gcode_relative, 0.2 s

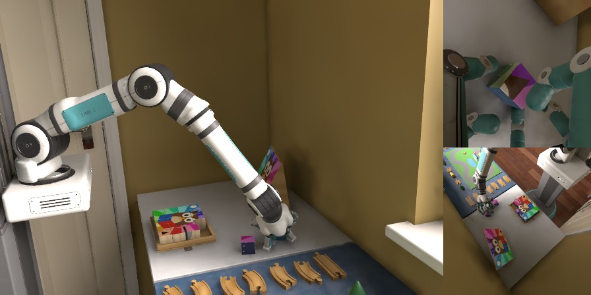R 707 -98 32, 41 59 -69, 82 -57 1, 51, tips 0 -47 146, 26 -8 108, 16 21 147, -15 22 147, -25 -8 108. Base. Camera 258 -1185 631, 24 93 -27, 96 -26 -6

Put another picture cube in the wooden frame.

G91 G1 X-4.0 Y-7.1 Z10.7 A-0.3 B-0.4 C0.6 S50.7
